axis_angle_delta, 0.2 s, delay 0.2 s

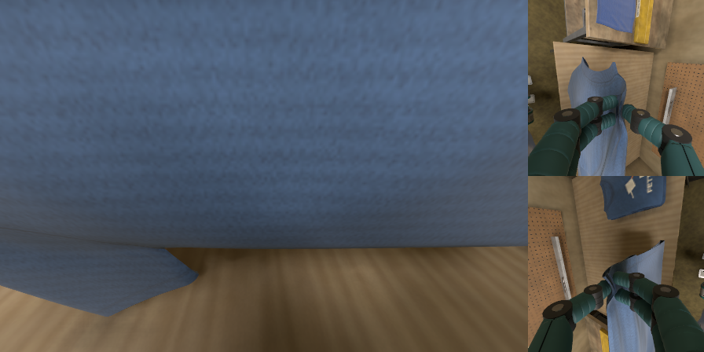R 262 -308 502, 60 1 -80, -80 -1 -60, 0, tips 0 -13 146, 12 4 145, -12 5 146. L 254 310 500, 59 1 -81, 81 0 59, 3, tips 0 15 145, 12 -5 147, -12 -5 145. Base. Head 0 30. Camera 199 0 264, 87 0 -50, 0 -100 0

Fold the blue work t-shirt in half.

right position: -1.0 0.0 -4.1; rotation: 0.00 1.00 0.00 10.4; gripper: 0.0; thumb: 0.0 3.4 -2.2; index: 0.0 -2.3 -1.3; middle: 0.0 -2.6 -1.4
left position: -1.1 0.1 -4.1; rotation: 0.00 1.00 0.03 10.1; gripper: 0.0; thumb: 0.0 -3.4 -2.1; index: 0.0 2.7 -1.6; middle: 0.0 2.3 -1.4
base: 0.0 0.0 0.0
